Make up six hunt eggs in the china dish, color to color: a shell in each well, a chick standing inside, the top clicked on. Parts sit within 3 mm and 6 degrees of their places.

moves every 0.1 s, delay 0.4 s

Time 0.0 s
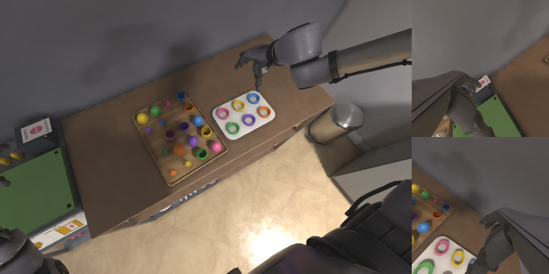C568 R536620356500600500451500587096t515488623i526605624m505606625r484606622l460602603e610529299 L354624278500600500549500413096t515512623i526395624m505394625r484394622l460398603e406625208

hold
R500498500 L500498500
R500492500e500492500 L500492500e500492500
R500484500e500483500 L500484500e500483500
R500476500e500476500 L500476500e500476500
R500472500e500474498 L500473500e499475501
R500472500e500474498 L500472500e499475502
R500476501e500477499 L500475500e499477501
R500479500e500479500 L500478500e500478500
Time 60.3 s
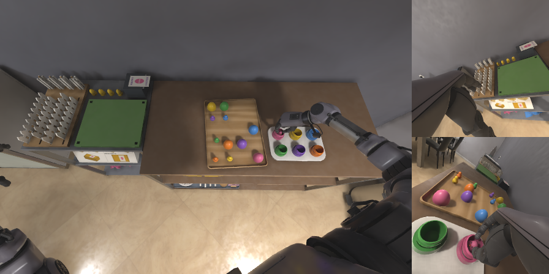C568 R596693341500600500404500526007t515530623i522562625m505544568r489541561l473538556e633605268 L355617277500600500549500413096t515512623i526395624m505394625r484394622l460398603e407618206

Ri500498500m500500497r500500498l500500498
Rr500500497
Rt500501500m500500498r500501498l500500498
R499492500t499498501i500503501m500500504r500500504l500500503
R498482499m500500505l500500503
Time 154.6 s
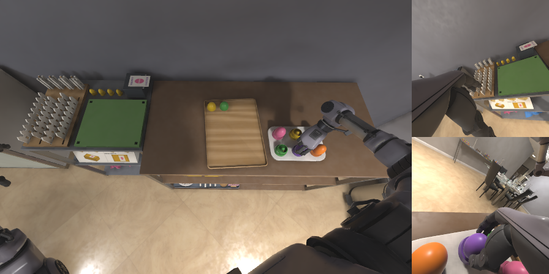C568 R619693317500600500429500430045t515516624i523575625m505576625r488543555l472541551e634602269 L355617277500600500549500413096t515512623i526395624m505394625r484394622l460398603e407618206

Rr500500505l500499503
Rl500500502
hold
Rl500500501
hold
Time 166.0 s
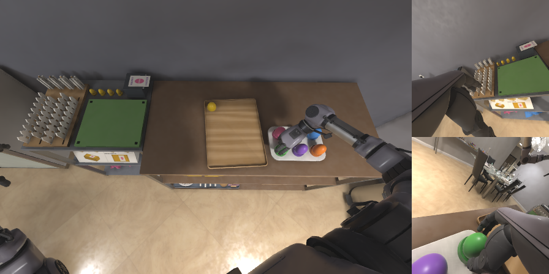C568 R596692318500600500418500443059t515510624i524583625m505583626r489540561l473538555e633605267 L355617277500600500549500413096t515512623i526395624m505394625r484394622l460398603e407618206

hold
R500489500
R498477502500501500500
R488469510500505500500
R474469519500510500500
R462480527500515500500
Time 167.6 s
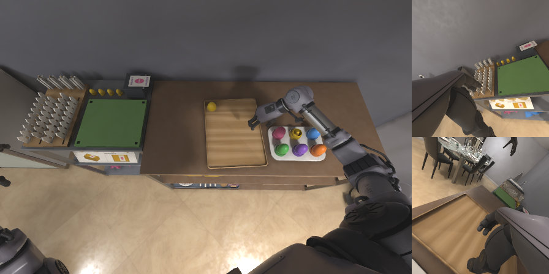C568 R563679342500600499401500488059t515510624i524583625m505584626r489540566l473538559e615621274 L355617277500600500549500413096t515512623i526395624m505394625r484394622l460398603e407618206

R452502536500521499500
R453505535501520499500
R453510535501520500500
R455516533501520500500
R457519532501520499500
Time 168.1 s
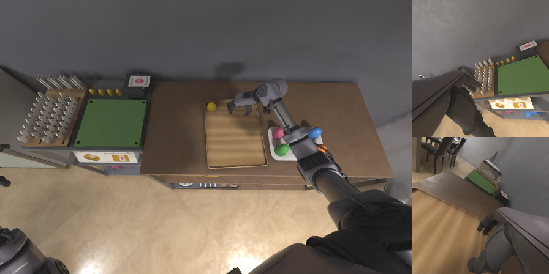C568 R539679360500600500403500524059t515510624i524583625m505584626r489540566l473538559e586633281 L355617277500600500549500413096t515512623i526395624m505394625r484394622l460398603e407618206

R464518527501517499500
R474513519501512499500
R488508510
hold
hold
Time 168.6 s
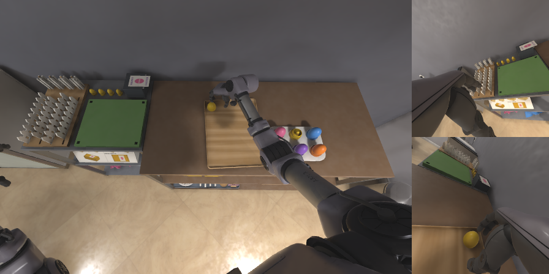C568 R518684376499600499415500553059t515510624i524583625m505584626r489540566l473538559e557630289 L355617277500600500549500413096t515512623i526395624m505394625r484394622l460398603e407618206

R500501499
hold
hold
R500501500
hold
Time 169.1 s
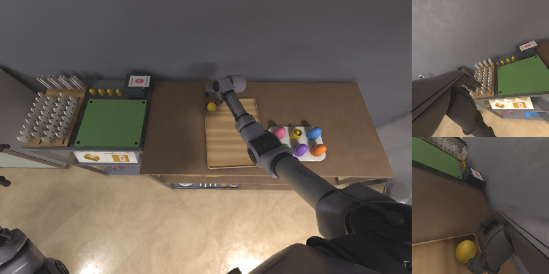C568 R509688383500600500424500565059t515510624i524583625m505584626r489540566l473538559e548626292 L355617277500600500549500413096t515512623i526395624m505394625r484394622l460398603e407618206

hold
hold
R500507500
R500515500
R500523499
R500526500
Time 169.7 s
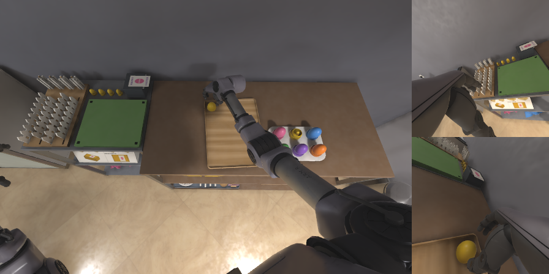C568 R508688383500600500424500564059t515510624i524583625m505584626r489540566l473538559e548626292 L355617277500600500549500413096t515512623i526395624m505394625r484394622l460398603e407618206

R500523500
R499516500t500502500i500498500m500498500
R500508500t500505500i499495500m500494500
R500504500t500508500i499492500m500491500
Rt500510500i499490500m500490500
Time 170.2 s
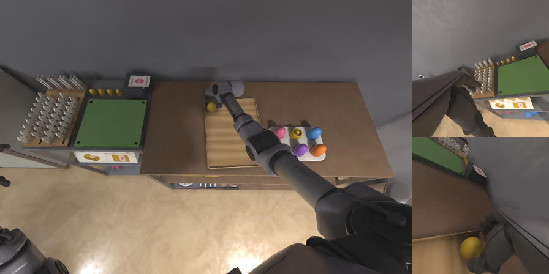C568 R508695383500600500424500564059t515510624i524583625m505584626r489540566l473538559e546623295 L355617277500600500549500413096t515512623i526395624m505394625r484394622l460398603e407618206

Rt500511500i499489500m500490500
R500500500t500499500i500495500m500499500
Rt501503499i500500499m500498498
R500499500t501509498i500499499m500497498r500500498l500500498
R500491500t501514498i500497499m500495498r500500497
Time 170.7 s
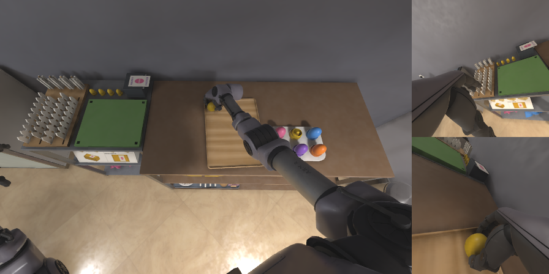C568 R508701383500600500424500564046t515516624i523577625m505577626r489540566l473538559e544620297 L355617277500600500549500413096t515512623i526395624m505394625r484394622l460398603e407618206

R500480500t501511498r500500497l500500497
R503467499500499500500t501511498i500494499m500493498r500500497
R508456497500497500500r500500497l500500498
R521455493500495500500m500493499r500500497l500500498
R533463487500492500500r500500497l500500498
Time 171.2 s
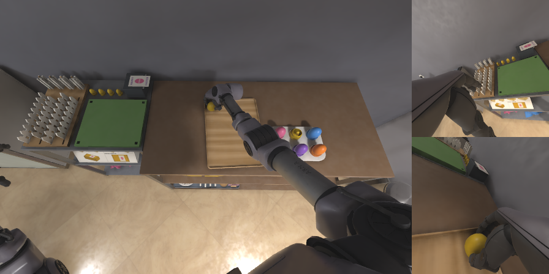C568 R508700383500600500423500564041t515518624i523573625m505574625r489540564l473538558e544621296 L355617277500600500549500413096t515512623i526395624m505394625r484394622l460398603e407618206

R544477482499491500500
R550487480499491500500t500511498r500501497l500501498
R553495479499491500500
R554499479499490501500
R552501479499490501500r500501499l500501498
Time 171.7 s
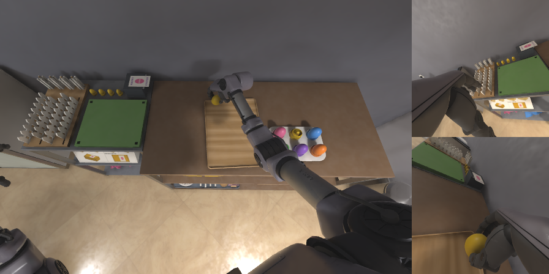C568 R516681380500600501420500559039t515519624i523573625m505573625r489540560l473538555e556630289 L355617277500600500549500413096t515512623i526395624m505394625r484394622l460398603e407618206

R553501479499491500500
R553501479499491500500
R553500480500491500500
R553500480500491501500
R552500479499491501500
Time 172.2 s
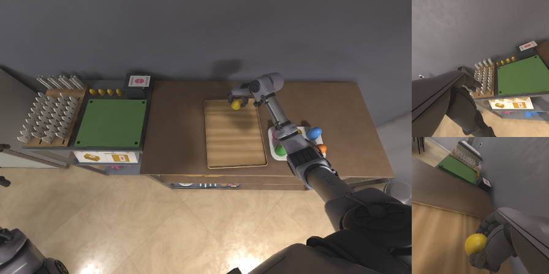C568 R541677370500600500411500545039t515519624i523573625m505573625r488541556l472539552e585632283 L355617277500600500549500413096t515512623i526395624m505394625r484394622l460398603e407618206

R551500480499491500500
R551500480500491500500
R553500479500491500500
R552500479499491500500
R553500479499491500500
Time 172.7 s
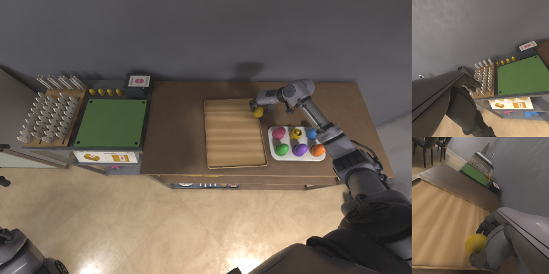C568 R566677360500600501405500532039t515519624i523573625m505573625r488542556l472540551e615619277 L355617277500600500549500413096t515512623i526395624m505394625r484394622l460398603e407618206

R551500480499491501500
R552500479499491500500
R549500480500492500500
R540500483500493500500
R529499488499495500500
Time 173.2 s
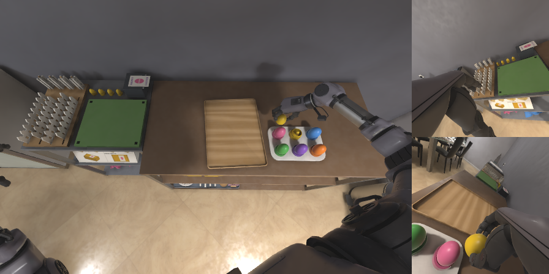C568 R595677349500600500401500515039t515519624i523573625m505573625r488542556l472540551e633597275 L355617277500600500549500413096t515512623i526395624m505394625r484394622l460398603e407618206

R515500494499497500500
hold
hold
hold
R500509499t501516497i500492499m500491497r500501500
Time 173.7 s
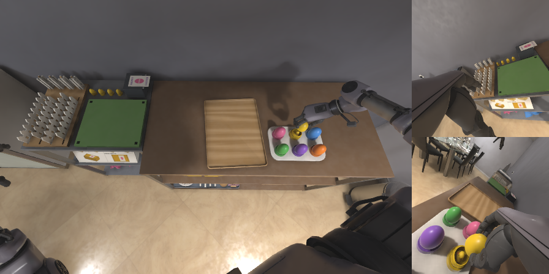C568 R617677340500600500400500502039t515519624i523573625m505573625r488542556l472540551e638584277 L355617277500600500549500413096t515512623i526395624m505394625r484394622l460398603e407618206

R500519499t501518497
R499529499t501519497i499491499m500490497l500501500
R499531500m500490497
R499527500t501518496
R499518500
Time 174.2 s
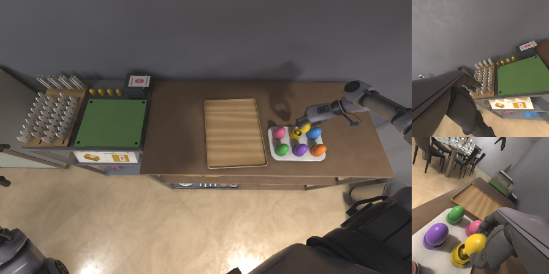C568 R619678340500600500400500501039t515519624i523572625m505573625r488542556l472540551e638586276 L355617277500600500549500413096t515512623i526395624m505394625r484394622l460398603e407618206

R500513501
R500513500
R498514498
R499513497
R499513497
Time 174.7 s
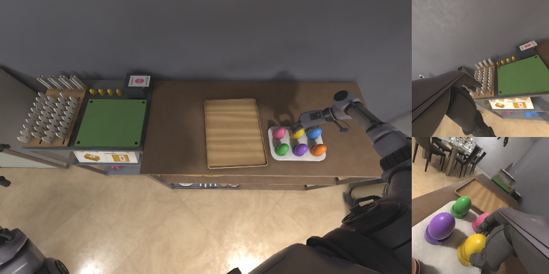C568 R618691339500600500400500501039t514519624i523572626m505573625r488543556l472541551e631602275 L355617277500600500549500413096t515512623i526395624m505394625r484394622l460398603e407618206

R499512497
R499506497
R499500497
R499494497
R499490498
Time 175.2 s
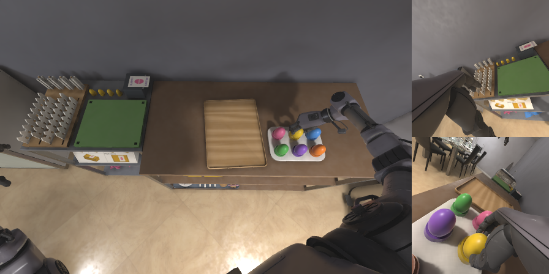C568 R618693340500600500400500500040t515518624i523572625m505573624r488543556l472541551e628605275 L355617277500600500549500413096t515512623i526395624m505394625r484394622l460398603e407618206

R500490500
Rt503520496m500489497
hold
hold
R500500500
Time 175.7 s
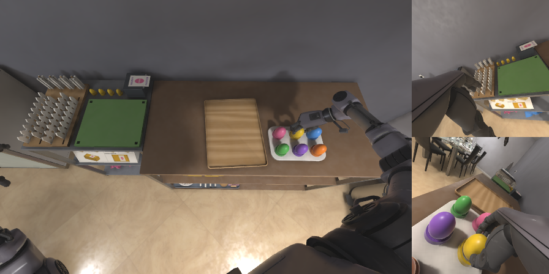C568 R618691339500600500400500501040t514518624i523572626m505573625r488543556l472541551e631602274 L355616277500600500549500413096t515512623i526395624m505394625r484394622l460398603e407618206

hold
R500504501
R500509502t501517497i499492498m500491498
R500509501t500507499i500497499m500496499
R500505500t500499500i500501500m500500499
